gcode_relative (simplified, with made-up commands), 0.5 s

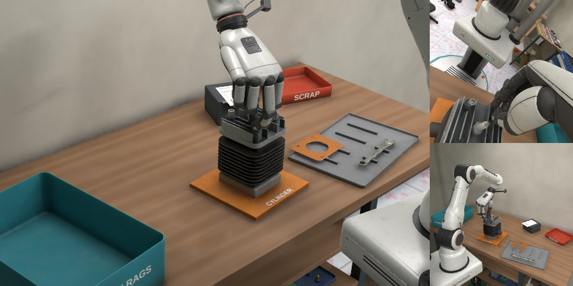R 463 201 204, 0 1 -100, -100 -5 0, 2, tips 21 55 176, 34 78 178, 9 79 177, -14 58 89, -30 56 80. Base. Camera -661 964 904, 75 -44 -49, -49 -87 2

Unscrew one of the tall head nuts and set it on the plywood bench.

G91 G1 X-1.8 Y2.3 Z0.1 A0.0 B-0.4 C47.2 S0.1
M100 (thumb) -0.1 3.2 -1.0
M100 (index) 0.2 -1.3 -0.3
M100 (middle) 0.2 -2.0 -0.5
M100 (ring) -1.0 1.2 -5.5
M100 (little) -0.8 1.4 -4.0
